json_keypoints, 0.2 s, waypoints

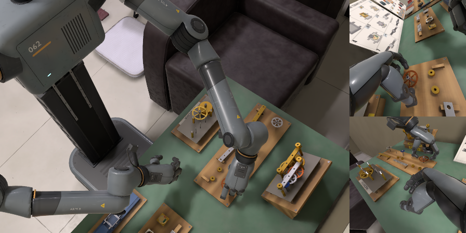R 440 20 63, -39 55 -74, 90 41 -16, 30, tips 17 23 123, 26 70 125, 6 70 125, -15 71 121. L 648 94 35, -6 -2 -100, -40 92 0, 34, tips 17 -12 112, 27 -81 114, 6 -44 75, -13 -40 67. Base. Camera 793 -231 1158, -35 32 -88, 75 66 -7
{"right": {"points": [486.7, -46.2, 151.4, 417.4, 9.6, 67.1, 462.2, 30.3, 58.8], "thumb": [17.1, 23.5, 123.5], "index": [25.6, 69.8, 124.7], "middle": [5.6, 70.1, 124.5], "ring": [-14.7, 70.6, 121.2]}, "left": {"points": [655.3, 96.8, 155.0, 636.9, 119.0, 35.4, 658.8, 69.2, 35.2], "thumb": [17.2, -11.6, 111.8], "index": [27.0, -81.2, 113.7], "middle": [5.6, -43.9, 74.8], "ring": [-13.1, -40.3, 66.9]}, "base": [0.0, 0.0, 0.000]}

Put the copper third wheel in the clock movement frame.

{"right": {"points": [486.1, -45.5, 152.8, 417.5, 9.6, 67.4, 462.6, 30.1, 59.2], "thumb": [17.1, 23.2, 123.5], "index": [25.5, 69.3, 124.9], "middle": [5.6, 69.6, 124.6], "ring": [-15.0, 70.1, 121.2]}, "left": {"points": [655.5, 96.7, 148.8, 637.0, 119.0, 29.2, 659.0, 69.2, 29.0], "thumb": [17.2, -13.0, 109.8], "index": [27.0, -80.2, 111.7], "middle": [5.6, -43.9, 74.3], "ring": [-13.1, -40.5, 67.5]}}
